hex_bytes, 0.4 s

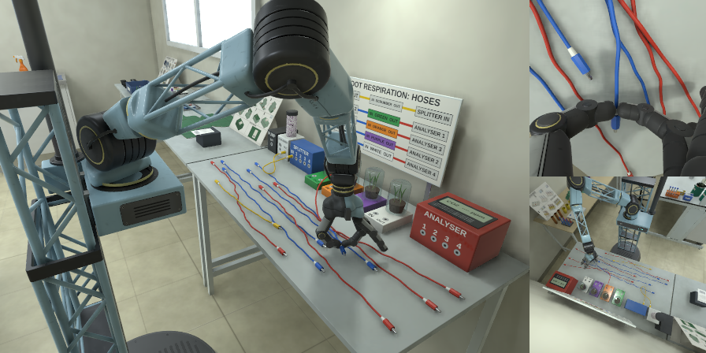R 233 625 819, 6 99 -9, 100 -6 3, 1, tips 0 -15 158, 30 117 163, 0 9 161, -30 116 164. Base. Camera 659, 0 43 90, 100 0 0

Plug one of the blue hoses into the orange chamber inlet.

9667EC74F6C26A37ECFFF800800800800800800800800800800800800800800800
